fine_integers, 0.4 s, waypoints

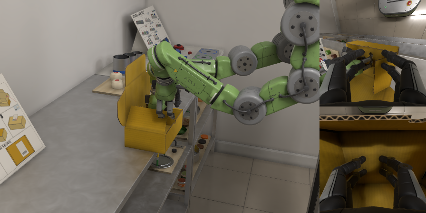R 550 -32 18, 1 0 -100, -2 100 0, 29, tips 19 -23 146, 18 22 146, -18 23 147, -18 -23 147. L 472 73 154, 0 -45 -89, -1 89 -45, 40, tips 18 28 146, 18 -28 146, -18 -28 146, -18 29 146. Base. Camera 115 1332 720, 28 -88 -39, -95 -31 3
55027,-3213,1761,-312,31338,14,2916,1852,-2304,14647,1842,2212,14639,-1842,2305,14667,-1842,-2311,14659,47218,7301,15413,124,-30556,7283,3951,1808,2770,14615,1842,-2781,14620,-1842,-2750,14623,-1842,2940,14627,0,0,0

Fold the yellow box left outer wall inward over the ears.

54831,-3364,703,-281,31442,-48,3833,1852,-2339,14651,1842,3112,14839,-1842,2813,14836,-1842,-2162,14735,47407,8054,15214,122,-30519,7377,3943,1804,2769,14613,1842,-2822,14620,-1842,-2842,14640,-1842,2446,14651,-9,0,-1
